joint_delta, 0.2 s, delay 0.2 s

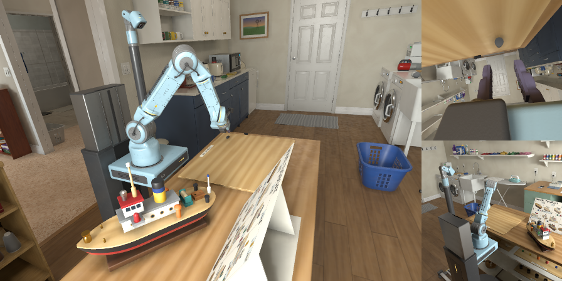R joints -7 35 33 130 100 22 13, 380 346 915, 0 70 -72, -100 0 0, 33. Torso joints 506. Base. Camera 840 -836 1390, -40 83 -39, 91 41 -6

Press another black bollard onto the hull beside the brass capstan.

R415524425497641567363500 B500500500
